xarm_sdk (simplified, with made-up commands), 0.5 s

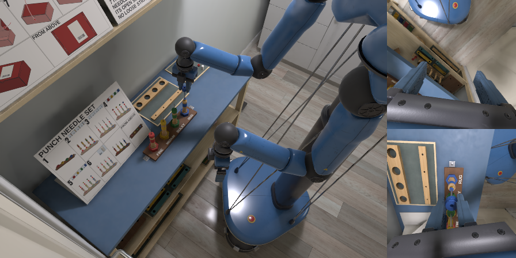R 489 -206 204, 0 0 -100, -93 38 0, 24. L 354 161 182, 0 0 -100, 0 100 0, 94. Base. Camera 472 628 1143, -2 -55 -84, -100 -1 3
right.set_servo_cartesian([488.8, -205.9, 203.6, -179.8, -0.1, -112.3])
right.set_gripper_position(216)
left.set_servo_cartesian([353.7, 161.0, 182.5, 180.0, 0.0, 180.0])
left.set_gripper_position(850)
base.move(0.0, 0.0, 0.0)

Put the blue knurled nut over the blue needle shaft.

right.set_servo_cartesian([487.9, -206.5, 164.2, -179.8, -0.1, -112.3])
right.set_gripper_position(4)
left.set_servo_cartesian([353.4, 161.0, 182.6, 180.0, 0.0, 180.0])
base.move(-0.1, -0.1, 0.0)
